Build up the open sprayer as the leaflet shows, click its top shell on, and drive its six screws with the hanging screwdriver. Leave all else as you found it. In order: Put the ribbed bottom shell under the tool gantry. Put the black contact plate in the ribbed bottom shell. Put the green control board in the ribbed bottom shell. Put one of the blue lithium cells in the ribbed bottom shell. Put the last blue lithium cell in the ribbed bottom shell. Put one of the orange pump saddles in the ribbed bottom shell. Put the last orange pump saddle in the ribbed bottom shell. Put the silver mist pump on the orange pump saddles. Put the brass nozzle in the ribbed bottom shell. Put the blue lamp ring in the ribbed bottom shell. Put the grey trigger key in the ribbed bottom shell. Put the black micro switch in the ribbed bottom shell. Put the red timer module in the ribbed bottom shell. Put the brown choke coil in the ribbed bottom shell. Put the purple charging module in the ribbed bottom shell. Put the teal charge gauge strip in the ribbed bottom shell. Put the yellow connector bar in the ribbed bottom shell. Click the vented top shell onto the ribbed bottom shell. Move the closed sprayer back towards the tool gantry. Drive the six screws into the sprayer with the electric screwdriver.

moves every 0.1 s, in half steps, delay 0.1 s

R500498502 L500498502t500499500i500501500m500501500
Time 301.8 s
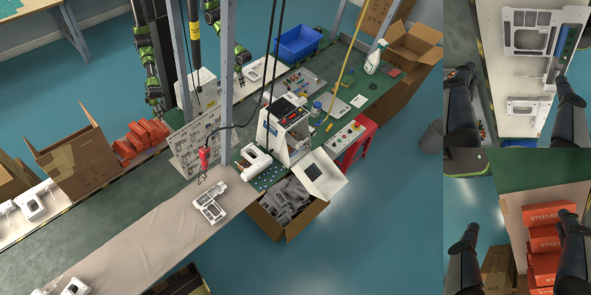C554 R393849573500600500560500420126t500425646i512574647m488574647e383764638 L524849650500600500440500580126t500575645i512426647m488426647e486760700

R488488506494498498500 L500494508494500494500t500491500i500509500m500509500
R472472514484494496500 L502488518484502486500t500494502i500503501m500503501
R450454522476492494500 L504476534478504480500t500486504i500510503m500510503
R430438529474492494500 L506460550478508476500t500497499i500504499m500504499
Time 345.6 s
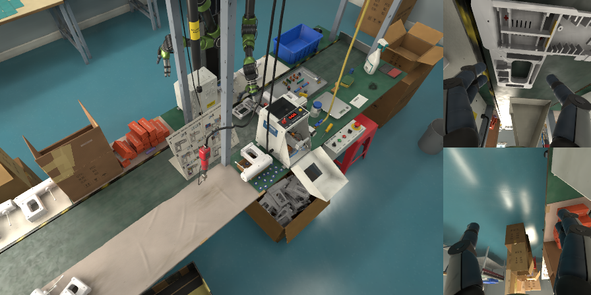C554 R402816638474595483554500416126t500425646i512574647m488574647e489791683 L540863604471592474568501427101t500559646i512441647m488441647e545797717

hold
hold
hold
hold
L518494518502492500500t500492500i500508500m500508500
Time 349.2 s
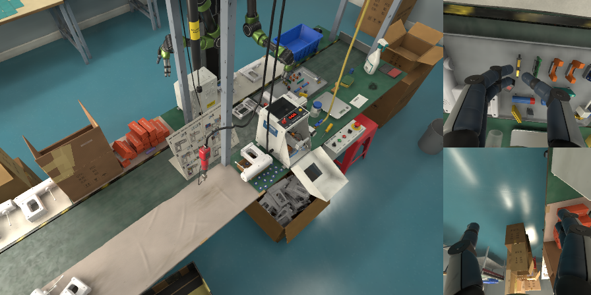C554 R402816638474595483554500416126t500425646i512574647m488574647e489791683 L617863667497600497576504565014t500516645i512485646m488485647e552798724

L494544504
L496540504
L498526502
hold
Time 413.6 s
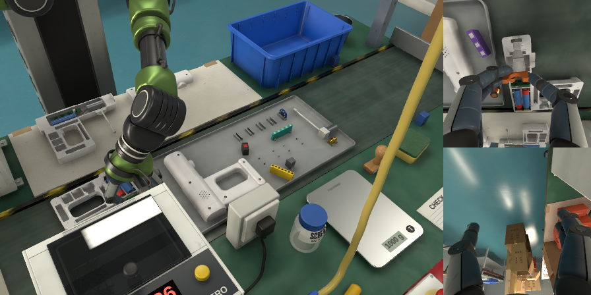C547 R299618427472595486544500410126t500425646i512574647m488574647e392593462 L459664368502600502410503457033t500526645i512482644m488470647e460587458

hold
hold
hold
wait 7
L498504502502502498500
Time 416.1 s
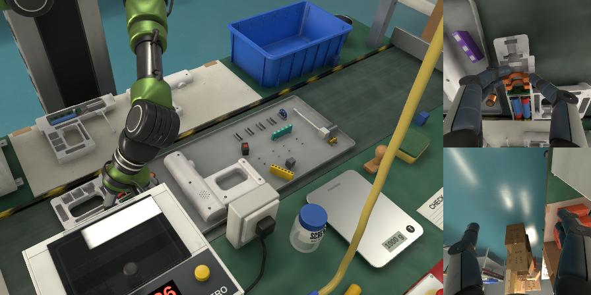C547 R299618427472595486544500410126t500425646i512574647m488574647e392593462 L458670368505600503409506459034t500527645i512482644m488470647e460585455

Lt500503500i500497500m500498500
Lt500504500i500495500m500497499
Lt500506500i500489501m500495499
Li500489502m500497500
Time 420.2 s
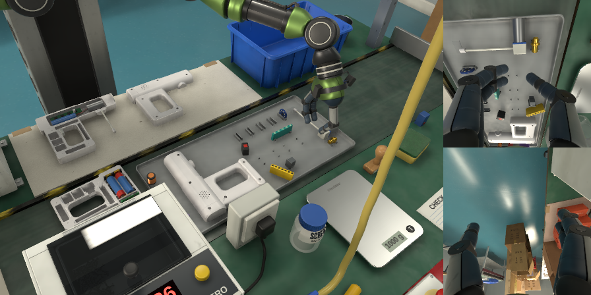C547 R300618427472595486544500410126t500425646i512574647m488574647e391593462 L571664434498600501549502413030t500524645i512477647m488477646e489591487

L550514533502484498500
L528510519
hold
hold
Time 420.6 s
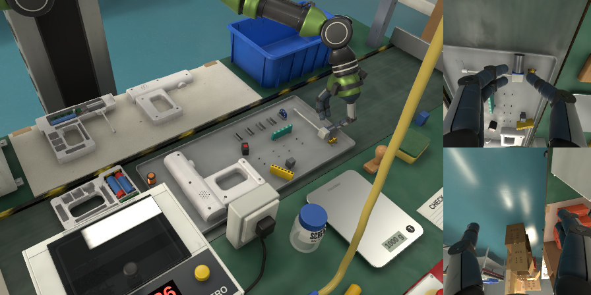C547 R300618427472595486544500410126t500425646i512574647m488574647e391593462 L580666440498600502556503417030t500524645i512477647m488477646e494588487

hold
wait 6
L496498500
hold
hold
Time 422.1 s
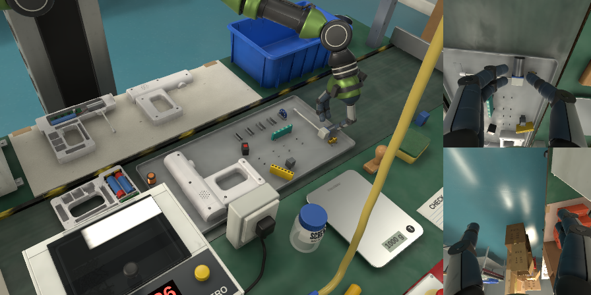C547 R300618427472595486544500410126t500425646i512574647m488574647e392593462 L580669440499600502556502417030t500524645i512477647m488477646e495588487

L498524502
hold
hold
hold
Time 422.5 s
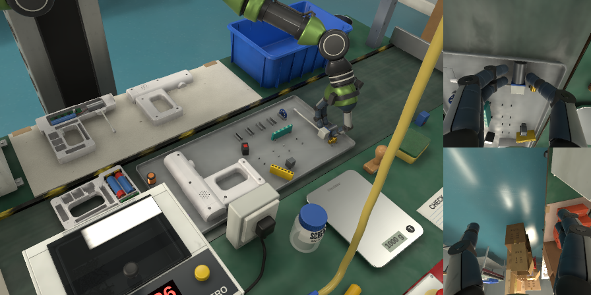C547 R300618427472595486544500410126t500425646i512574647m488574647e392593462 L580674440498600502556502417030t500524645i512477647m488477646e497587486

hold
Lt500496500i500505500m500504500
hold
Lt500496500i500505500m500504500
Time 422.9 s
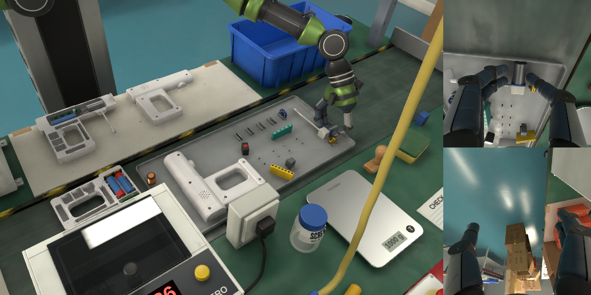C547 R300618427472595486544500410126t500425646i512574647m488574647e392593462 L580674440499600502556502417028t500523645i512478647m488478646e497587486

Lt500496500i500505500m500504500
Lt500496500i500504500m500504500
Lt500501500i500501500m500501500
Lt500496499i500504499m500503499
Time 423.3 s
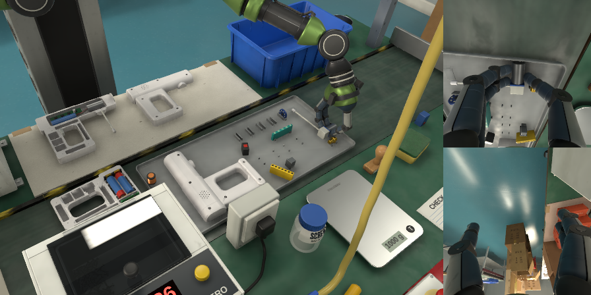C547 R300618427472595486544500410126t500425646i512574647m488574647e392593462 L580674440499600502556502417019t500519646i512483647m488483647e497587486

Lt500491496i500507497m500506497
Lt500487495i500509496m500509497
L498498500
Li500509497m500509497
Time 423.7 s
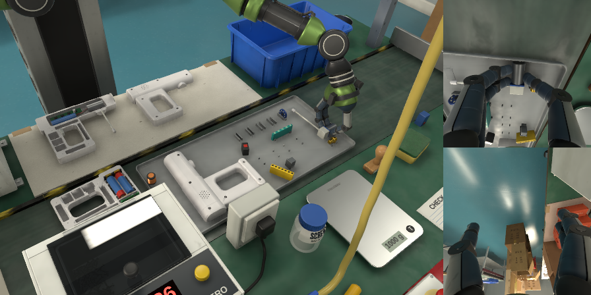C547 R300618427472595486544500410126t500425646i512574647m488574647e391593462 L580674440499600502556502417016t500517644i512484646m488483646e497587486

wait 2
L496498502
L495496507
L493496509
L491496511
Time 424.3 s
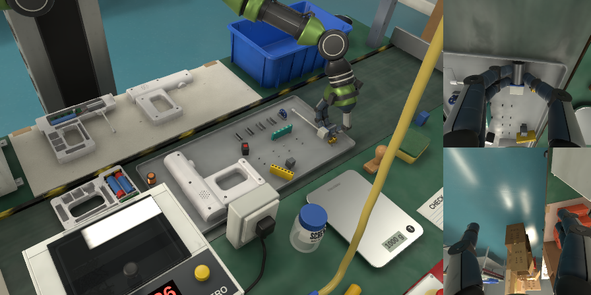C547 R300618427472595486544500410126t500425646i512574647m488574647e392593462 L579674440499600502556502417016t500517644i512484646m488483646e496587486

L491498511
L491500509
hold
hold
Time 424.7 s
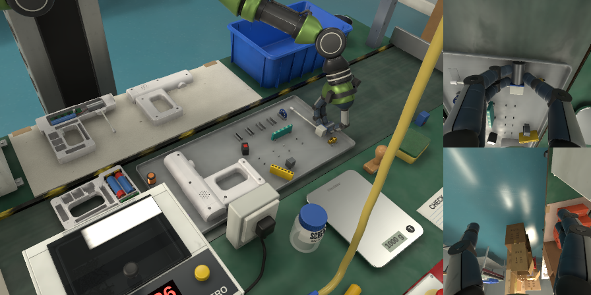C547 R300618427472595486544500410126t500425646i512574647m488574647e392593462 L578674442499600502556502417016t500517644i512484646m488483646e494588488

hold
Lt500492497i500507498m500507498
Lt500497499i500502499m500502499
Lt500501500i500499500m500499500
Lt500502500i500498500m500498500
Lt500503500i500497500m500497500
Lt500504500i500496500m500496500
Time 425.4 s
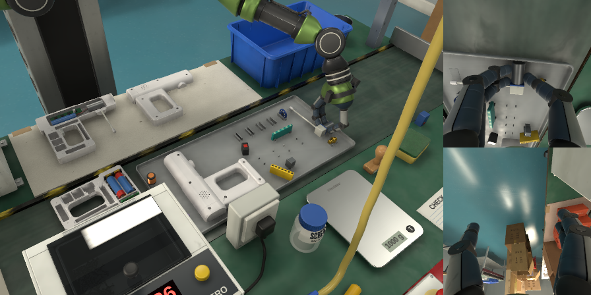C547 R300618427472595486544500410126t500425646i512574647m488574647e391593462 L578674442499600502556502417020t500520645i512483646m488482646e494589488

Lt500503500
Li500496500
Lt500501500m500498500
L498494502t500501501
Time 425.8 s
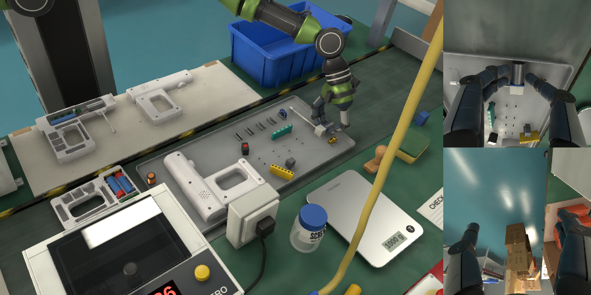C547 R300618427472595486544500410126t500425646i512574647m488574647e391593462 L578674442499600502556502417028t500523645i512478646m488478646e494589488

L498488502t500501501
L498476500498498502500
L498464498496496504500
L496462496490486517500
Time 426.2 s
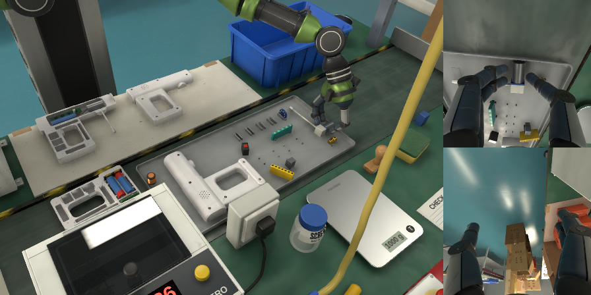C547 R300618427472595486544500410126t500425646i512574647m488574647e391593462 L578672442498600501557502418030t500524646i512477646m488477646e493589488

L491468495483476528500
L491474493480470536500
L489480493480468540500
L487482491482470542500
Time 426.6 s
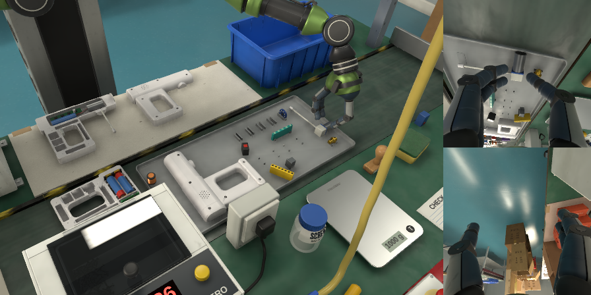C547 R300618427472595486544500410126t500425646i512574647m488574647e391593462 L577667441482598491567505426030t500524646i512477646m488477646e498587489

L487482489484472540500
L489486491489480527500
hold
hold
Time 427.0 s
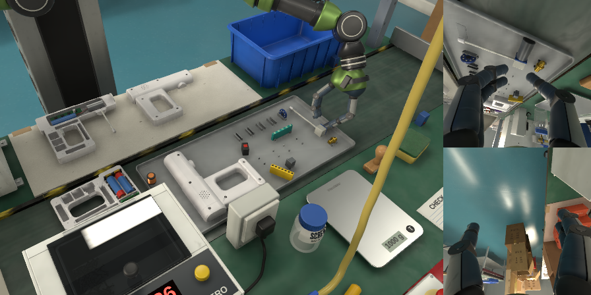C547 R300618427472595486544500410126t500425646i512574647m488574647e392593462 L575664439465591479575514436030t500524646i512477646m488477646e503584488

hold
hold
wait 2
L498516500500496502500
L498534500498494502500
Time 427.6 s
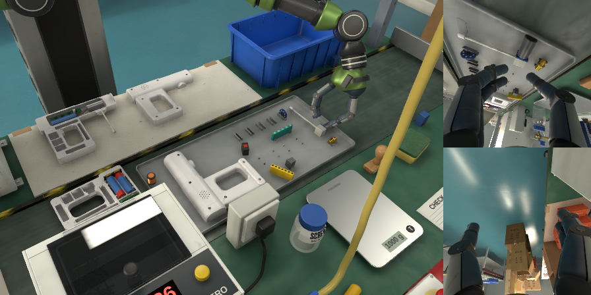C547 R300618427472595486544500410126t500425646i512574647m488574647e392593462 L574664439464591478576515437030t500524646i512477646m488477646e503583488

L498546500498494502500
L498542500
L498528500
hold
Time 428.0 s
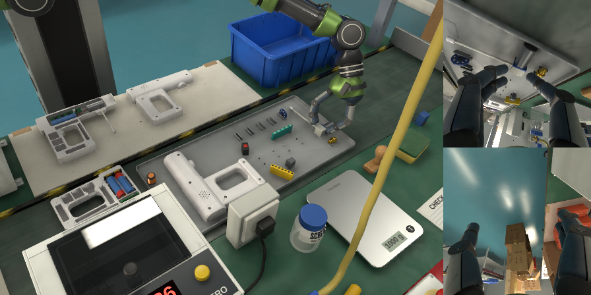C547 R300618427472595486544500410126t500425646i512574647m488574647e392593462 L574672439463590476578516439030t500524646i512477646m488477646e508579487

hold
hold
hold
Lt500495500i500503501m500504501
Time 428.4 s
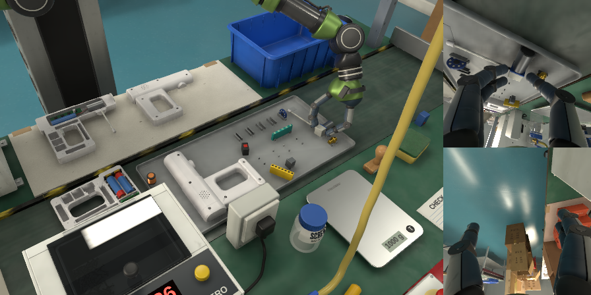C547 R300618427472595486544500410126t500425646i512574647m488574647e392593462 L574673439463590476578516439030t500524646i512477646m488477646e509579487

Li500509501
Lt500495500i500504500m500505500
Lt500495500i500506500m500506500
Lt500496499i500504499m500504499
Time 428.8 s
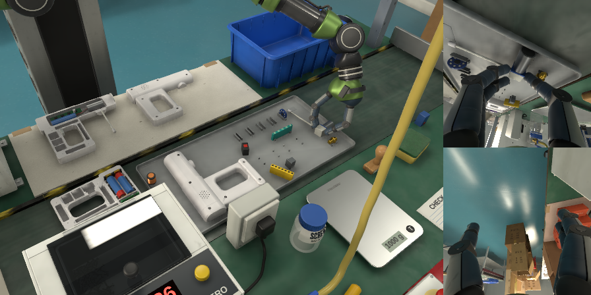C547 R300618427472595486544500410126t500425646i512574647m488574647e392593462 L574672439463590476578516439021t500519646i512481647m488481647e509579487

Lt500489496i500510497m500508497
Lt500482491i500516494m500513494
Lt500480490i500517493m500513494
Li500519493m500509497
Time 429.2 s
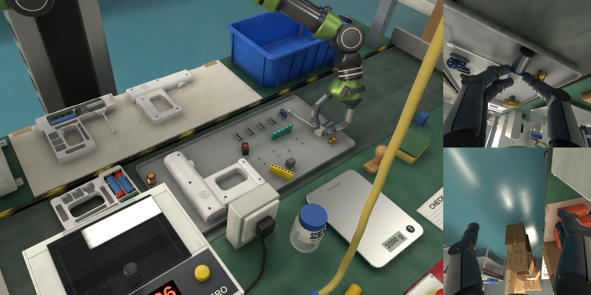C547 R300618427472595486544500410126t500425646i512574647m488574647e392593462 L575673439463590476578516439013t500516644i512482646m488489644e509579487

Lm500507498
hold
hold
L496476502
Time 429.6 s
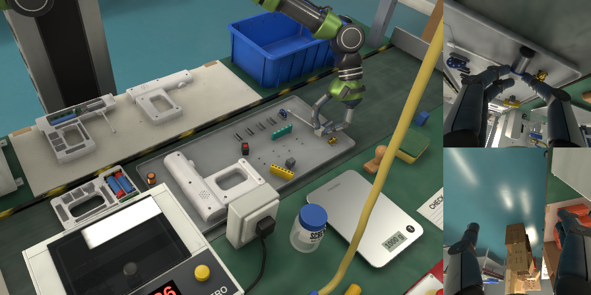C547 R300618427472595486544500410126t500425646i512574647m488574647e392593462 L574673439463590476578516439013t500515644i512482646m488489644e509579487

L496450500498502498500
L486428497491516493500
L469420493484534486500t500485494m500504499
L448432487480548480500t500484493i500522491m500506498
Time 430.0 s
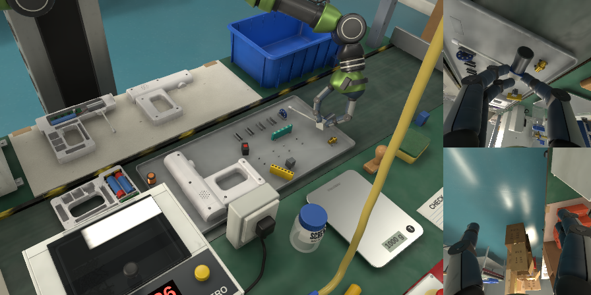C547 R300618427472595486544500410126t500425646i512574647m488574647e392593462 L573664438464590476575512435012t500514643i512481647m488490644e504583489

L434448481477554476500
L425468478477558476500
L423480476477558476500m500505498
L425488478479558476500
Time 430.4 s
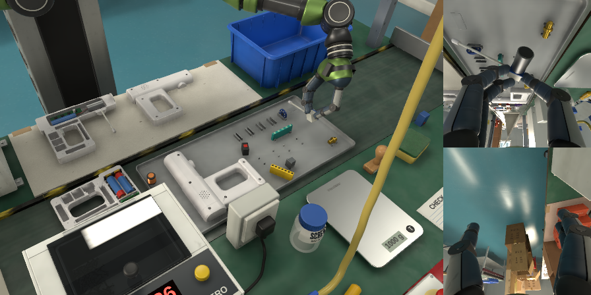C547 R300618427472595486544500410126t500425646i512574647m488574647e391593462 L563656435469592475550494414012t500514643i512481647m488490644e492590492

L427492477479558476500
L431496479481558476500
L433498479482558478500
L435500479482558478500
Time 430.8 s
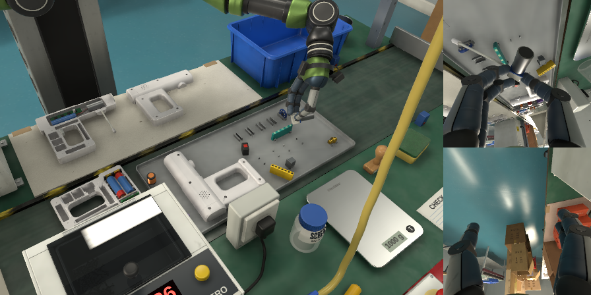C547 R300618427472595486544500410126t500425646i512574647m488574647e391593462 L550655432474593475515478404012t500514643i512481647m488490644e483594494

L437500476481558476500t500489496i500518493m500500501
L439500476483558476500
L443500474485558475500t500490496
L445500474485558475500t500489496
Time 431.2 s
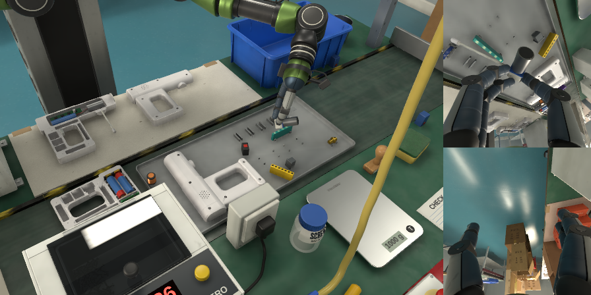C547 R300618427472595486544500410126t500425646i512574647m488574647e391593462 L540655427479594473477468408012t500515644i512481647m488490645e478596494

L445500474485558475500
L445500472487558475500
L447498471487558475500t500488495i500519492
L449498471489558475500t500487495
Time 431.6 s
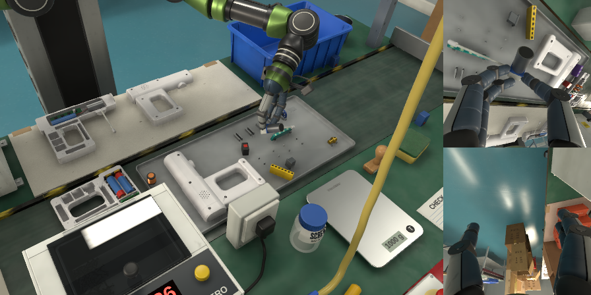C547 R300618427472595486544500410126t500425646i512574647m488574647e391593462 L529656422485595472438469428012t500515644i512481647m488490645e474597493

L451500471489558475500t500486495i500520492m500501500
L451500469491558475500t500485494m500502499
L451500469491558475500i500521491
L453498469493558475500i500522491
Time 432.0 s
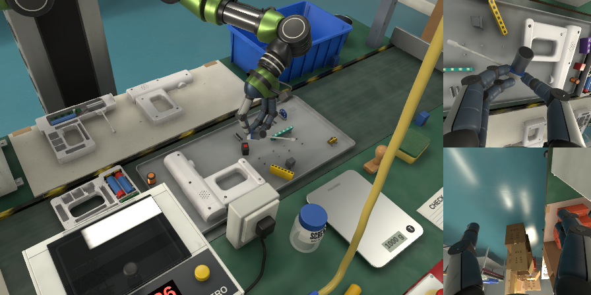C547 R300618427472595486544500410126t500425646i512574647m488574647e391593462 L522656417489595471416476452012t500514644i512481647m488490645e473597491

L453498469493558475500t500485493
L452498467493558475500t500484493m500503499
L452500467495560472500i500523490
L454500467495560472500
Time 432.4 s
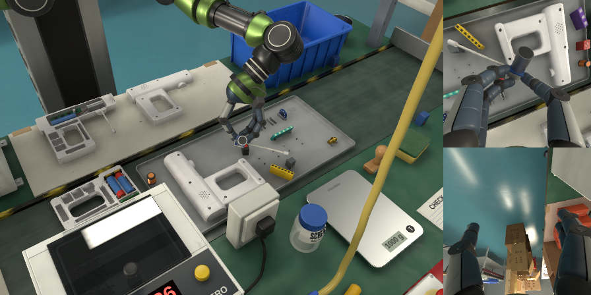C547 R300618427472595486544500410126t500425646i512574647m488574647e392593462 L514656411494595470402489486011t500514644i512481647m488490645e471597489

L454498467497558472500
L454498467497558474500
L454498465497558474500
L454500465497558472500
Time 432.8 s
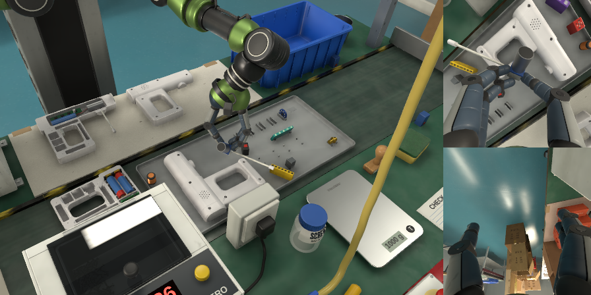C547 R299618427472595486544500410126t500425646i512574647m488574647e392593462 L506656405499595469403506522011t500514644i512481647m488490645e469596486

L454500465497558470500
L452500465497558470500
L452498465499556470500
L454498463501556470500
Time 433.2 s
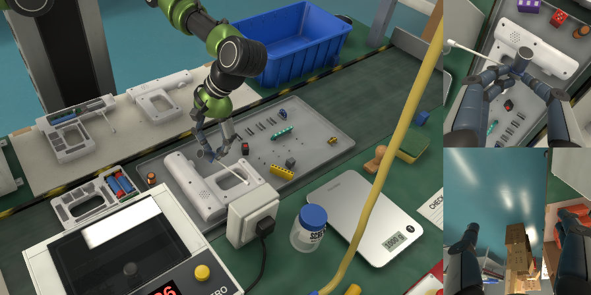C547 R299618427472595486544500410126t500425646i512574647m488574647e392593462 L498656399504594467419523554011t500514644i512481647m488490645e466596483

L454498463501558470500
L454500461503558472500
L454500461505558471500m500502500
L451498459509558473500
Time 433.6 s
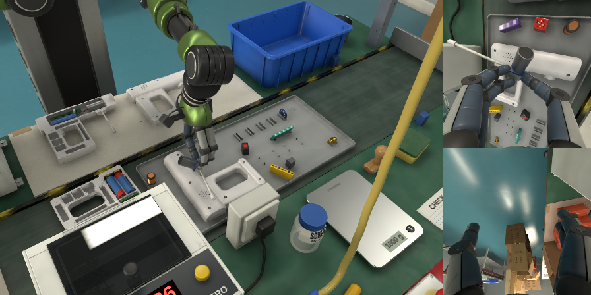C547 R299618427472595486544500410126t500425646i512574647m488574647e392593462 L489657391510593465452535580011t500514644i512481647m488490645e463595477

L450498459509558473500
L450498459509556471500i500524489
L449500457509556471500
L447500455509556471500
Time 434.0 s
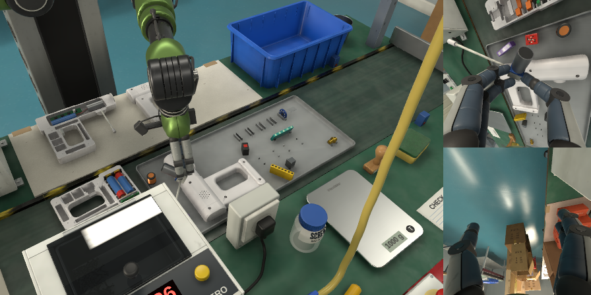C547 R299618427472595486544500410126t500425646i512574647m488574647e392593462 L481657384514593466484536592011t500514644i512481647m488491645e460594472

L445500453509558471500
L441502452509558471500
L439504452509556471500
L439512450509554471500
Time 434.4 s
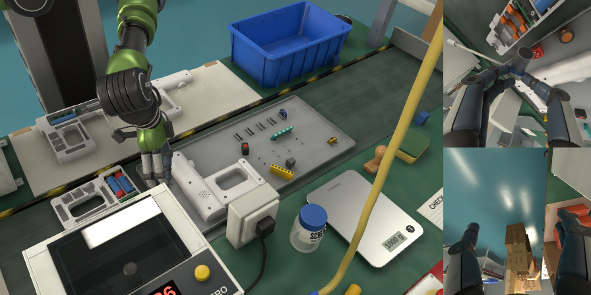C547 R299618427472595486544500410126t500425646i512574647m488574647e392593462 L472657376518592466523530593011t500514644i512481646m488491645e455591465

L441522452509552471500
L450530461509544475500
L463532474508534481500
L479522488505520489500
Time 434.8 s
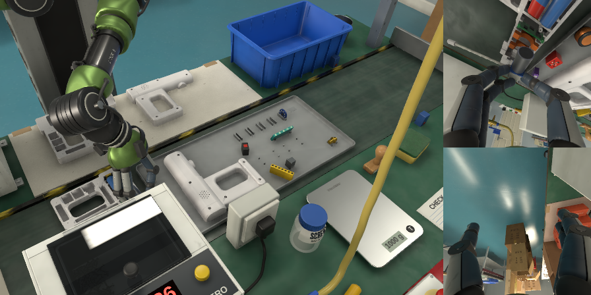C547 R299618427472595486544500410126t500425646i512574647m488574647e392593462 L461662367524591465556516581011t500514644i512481646m488491645e447585455

L492510497502510496500
Lt500485494m500501500
hold
hold
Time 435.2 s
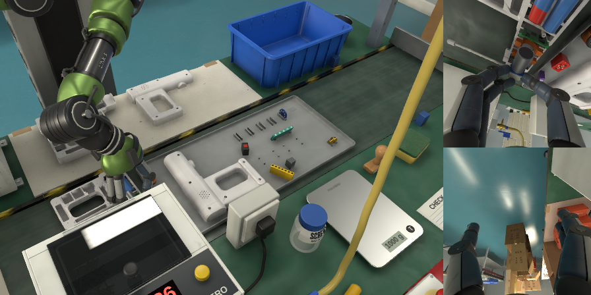C547 R299618427472595486544500410126t500425646i512574647m488574647e392593462 L460664367524591465560515579011t500514644i512481646m488491645e446585454

hold
hold
Lm500499500
hold
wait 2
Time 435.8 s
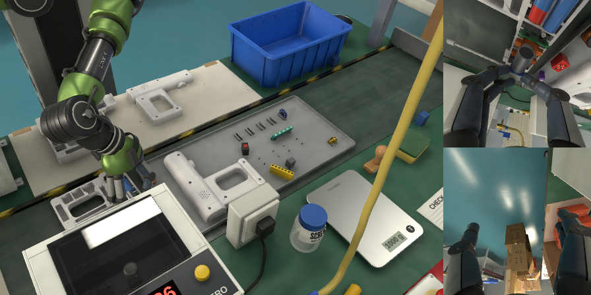C547 R299618427472595486544500410126t500425646i512574647m488574647e391593462 L460664367524591465560515579012t500514644i512481646m488490645e446585454

hold
L502500504t500484493i500525488m500501500
hold
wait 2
L502500504492502499500
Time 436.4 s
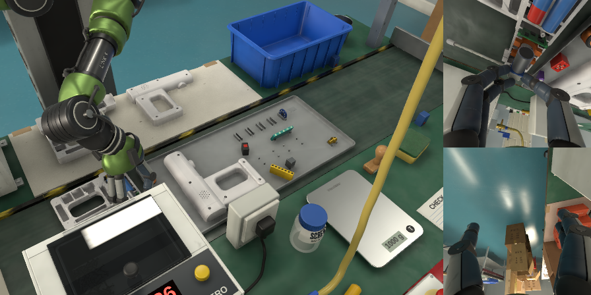C547 R299618427472595486544500410126t500425646i512574647m488574647e391593462 L460664367524591465560515579011t500514644i512481646m488491645e446585454

L503504506484504500500
L503506510478506498500
L503506508478506498500
L503508508484506498500
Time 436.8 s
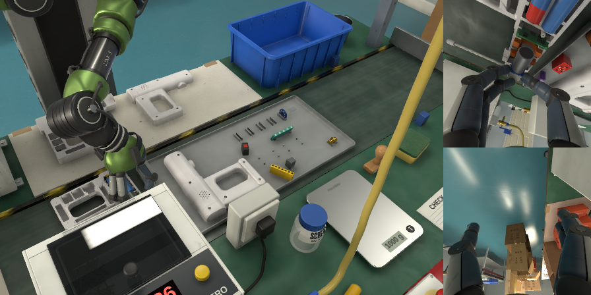C547 R299618427472595486544500410126t500425646i512574647m488574647e391593462 L461665367523587457562521576011t500514644i512481646m488491645e447588460

L502512504490504499500
L500516502494502499500m500500501
L500516502
L500516502
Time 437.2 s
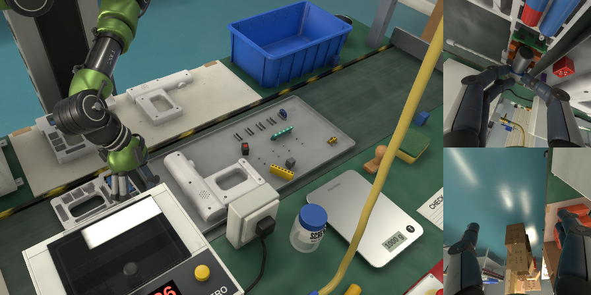C547 R299618427472595486544500410126t500425646i512574647m488574647e391593462 L461667368523584451563526573011t500514644i512481646m488491645e447590464

L500512502
L500508502t500485494i500523490m500499501
hold
Lt500486495i500522491m500498501
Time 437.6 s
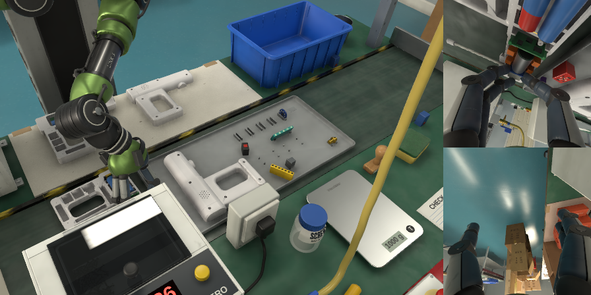C547 R299618427472595486544500410126t500425646i512574647m488574647e391593462 L461669368523584450563526573011t500514644i512481646m488491646e447590464

Lt500487495i500521491
Li500520492m500497501
Lt500491496i500515494m500498500
Lt500497499i500505498m500499500
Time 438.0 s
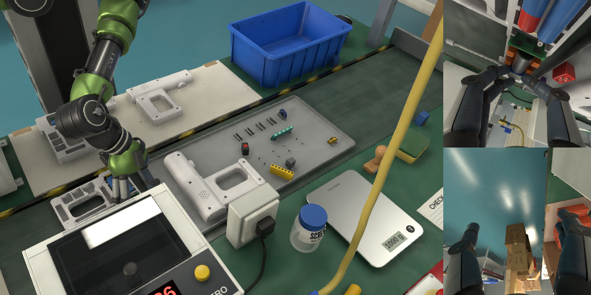C547 R299618427472595486544500410126t500425646i512574647m488574647e391593462 L461669368523584450563526573012t500515645i512481646m488490646e447590464

Lt500501500i500499500
Lt500502500i500498500m500498500
Lt500503500i500498500m500497500
Lt500504500i500497500m500495500
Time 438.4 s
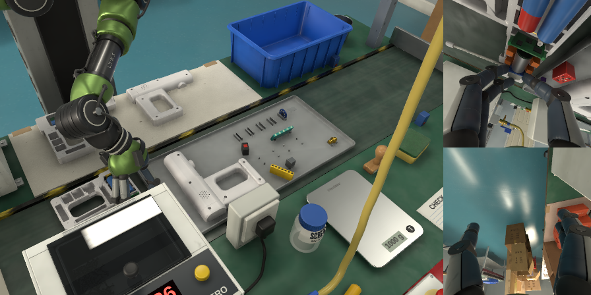C547 R299618427472595486544500410126t500425646i512574647m488574647e391593462 L461669368523584450563526573016t500517645i512478647m488489646e447590464

Lt500507501i500495500m500490501
Li500498500m500491501
Lt500506501i500501500
Lt500506501m500497500
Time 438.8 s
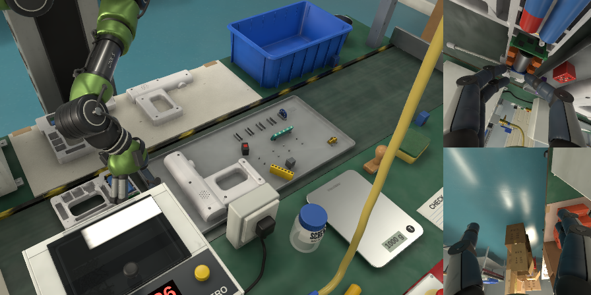C547 R299618427472595486544500410126t500425646i512574647m488574647e391593462 L461669368523584450563526573027t500521645i512475647m488479646e447590464

L500498504t500506501
L500494502m500499500
L498488502t500505501
L498480500
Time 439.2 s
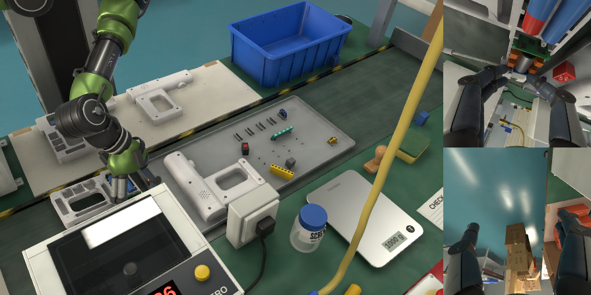C547 R299618427472595486544500410126t500425646i512574647m488574647e391593462 L461669368523584450563526573031t500525646i512477647m488478646e447590464

L500476500t500501500
L500480500t500497500
hold
hold
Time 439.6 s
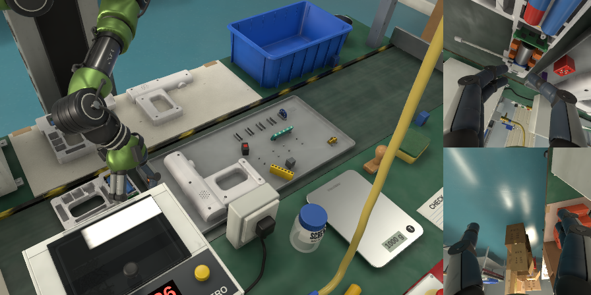C547 R299618427472595486544500410126t500425646i512574647m488574647e391593462 L461665367523584450563526573031t500525646i512477647m488478646e447591465

hold
hold
L489496487496500504500
L477496472495500509500
L470494459491500511500
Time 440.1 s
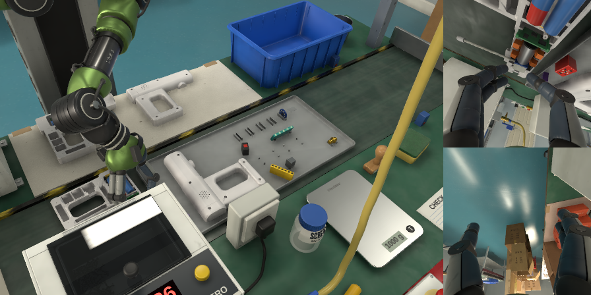C547 R299618427472595486544500410126t500425646i512574647m488574647e391593462 L459665365521583449563528573030t500524646i512477647m488478646e447590463

L467494455489500513500
L465494453487500513500
L465494455488500515500t500499499
L468502459490500515500
